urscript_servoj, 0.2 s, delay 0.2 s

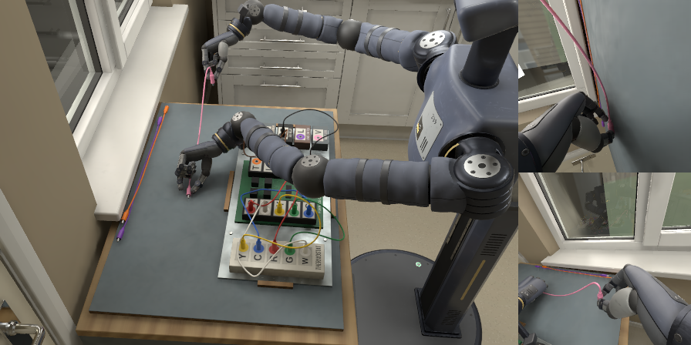R joints 60 52 -42 69 99 -60 16, 670 -320 148, 1 70 -71, 100 -1 0, 0, tips 14 39 124, 15 59 127, 6 45 63, -10 43 56, -22 42 50. L joints 75 -11 -96 45 16 -86 33, 695 25 27, 20 82 -53, -97 24 0, 9, tips 15 -30 124, 15 -64 125, 7 -44 74, -10 -40 66, -21 -39 60. Torso joints 632. Base. Camera 445 889 977, 5 -70 -71, -100 -8 1
servoj([1.0446, 0.9154, -0.7289, 1.2056, 1.7279, -1.0464, 0.2874]) # right
rq_move(255) # right
set_thumb([0.014, 0.039, 0.124]) # right
set_index([0.015, 0.059, 0.127]) # right
set_middle([0.006, 0.045, 0.063]) # right
set_ring([-0.010, 0.043, 0.056]) # right
set_little([-0.022, 0.042, 0.050]) # right
servoj([1.3026, -0.1921, -1.6744, 0.7826, 0.2873, -1.5093, 0.5744]) # left
rq_move(230) # left
set_thumb([0.015, -0.030, 0.124]) # left
set_index([0.015, -0.064, 0.125]) # left
set_middle([0.007, -0.044, 0.074]) # left
set_ring([-0.010, -0.040, 0.066]) # left
set_little([-0.021, -0.039, 0.060]) # left
set_torso([0.632])
set_base([0.000, 0.000, 0.0000])

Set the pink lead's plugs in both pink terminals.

servoj([1.0465, 0.9118, -0.7299, 1.2004, 1.7269, -1.0475, 0.2858]) # right
set_thumb([0.015, 0.050, 0.120]) # right
set_index([0.017, 0.047, 0.123]) # right
servoj([1.2845, -0.2209, -1.6766, 0.7008, 0.2789, -1.4546, 0.5697]) # left
set_thumb([0.015, -0.030, 0.125]) # left
set_index([0.015, -0.064, 0.126]) # left
set_little([-0.022, -0.039, 0.060]) # left
set_base([0.000, 0.000, 0.0002])
